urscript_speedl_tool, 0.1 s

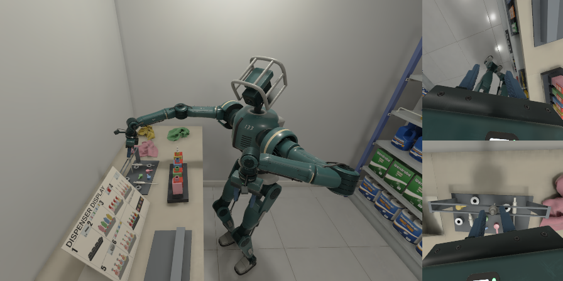R -491 717 1042, -24 97 -7, -27 0 96, 30. L 153 601 568, 1 100 0, -87 1 49, 56. Base. Camera 883, 2 50 87, 100 -4 0

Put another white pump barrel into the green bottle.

speedl(in_tool([0.000, 0.000, 0.000, 0.00, 0.00, 0.00]), a=5) # right
rq_move(254) # right
speedl(in_tool([0.000, 0.000, 0.000, 0.00, 0.00, 0.00]), a=5) # left
rq_move(124) # left
set_base([0.000, 0.000, 0.00])
